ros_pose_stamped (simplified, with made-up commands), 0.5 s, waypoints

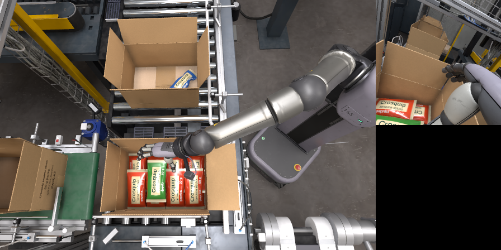R 715 -365 345, 49 2 -87, 41 -89 21, 81, tips 12 -21 97, 18 99 98, 3 100 99, -11 100 96. Camera 701 -195 1095, -20 -24 -95, -70 71 -4
pose: {position: {x: 0.7153, y: -0.3652, z: 0.3448}, orientation: {x: 0.938, y: 0.234, z: 0.250, w: 0.049}}
gripper: {position: 0.0806}
thumb: {thumb_x: 0.0124, thumb_y: -0.0206, thumb_z: 0.0973}
index: {index_x: 0.0181, index_y: 0.0995, index_z: 0.0980}
middle: {middle_x: 0.0032, middle_y: 0.1003, middle_z: 0.0991}
ring: {ring_x: -0.0105, ring_y: 0.1003, ring_z: 0.0961}

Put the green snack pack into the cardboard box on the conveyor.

pose: {position: {x: 0.7155, y: -0.3650, z: 0.2882}, orientation: {x: 0.938, y: 0.234, z: 0.250, w: 0.049}}
thumb: {thumb_x: 0.0123, thumb_y: -0.0208, thumb_z: 0.0971}
index: {index_x: 0.0181, index_y: 0.0993, index_z: 0.0977}
middle: {middle_x: 0.0033, middle_y: 0.1005, middle_z: 0.0991}
ring: {ring_x: -0.0105, ring_y: 0.0998, ring_z: 0.0964}
